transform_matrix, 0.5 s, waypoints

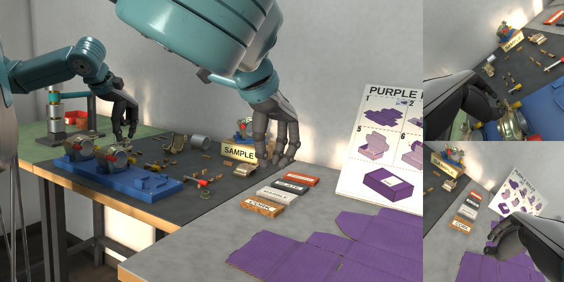R 521 -242 147, 0 0 -100, 100 0 0, 17, tips 15 31 124, 21 62 126, 4 63 125. L 417 180 106, 1 -1 -100, -87 -49 0, 14, tips 15 -26 124, 15 -68 126, 6 -43 74. Base. Camera 76 -669 335, 57 78 -25, 82 -57 6
right matrix: -0.003 1.000 -0.001 0.521 1.000 0.003 -0.004 -0.242 -0.004 -0.001 -1.000 0.147; gripper: 0.017; thumb: 0.015 0.031 0.124; index: 0.021 0.062 0.126; middle: 0.004 0.063 0.125
left matrix: 0.493 -0.870 0.010 0.417 -0.870 -0.494 -0.015 0.180 0.017 -0.001 -1.000 0.106; gripper: 0.014; thumb: 0.015 -0.026 0.124; index: 0.015 -0.068 0.126; middle: 0.006 -0.043 0.074
base: 0.000 0.000 0.000

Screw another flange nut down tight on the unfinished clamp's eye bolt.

right matrix: -0.001 1.000 -0.003 0.520 1.000 0.001 0.007 -0.242 0.007 -0.003 -1.000 0.147; index: 0.021 0.064 0.125; middle: 0.004 0.064 0.125
left matrix: 0.700 -0.714 0.003 0.415 -0.714 -0.700 -0.005 0.179 0.006 0.001 -1.000 0.103; gripper: 0.015; index: 0.015 -0.068 0.125
